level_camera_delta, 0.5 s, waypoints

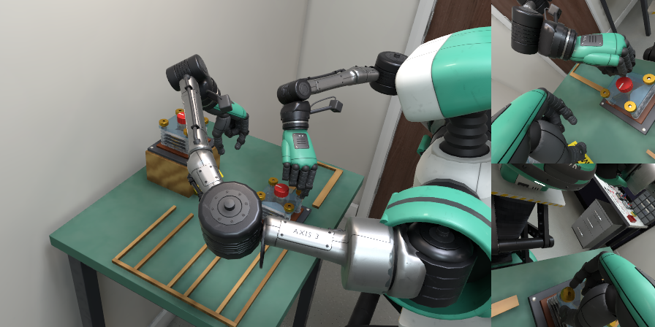R 177 626 816, 0 100 -4, 18 -3 -98, 17, tips 15 25 124, 15 69 125, 6 43 74, -10 40 66, -21 39 59. L 8 548 850, 0 100 -1, -79 0 -62, 16, tips 14 -25 124, 16 -69 126, 6 -43 74, -10 -40 66, -21 -39 60. Base. Camera 709, 5 57 82, 100 -8 0

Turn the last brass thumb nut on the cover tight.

R503500498499500500499t501500500i501500500m500500500r500500500l500500500 L501499500500500500499t500500499i500500500m500500500r500500500l500500500 B500500500
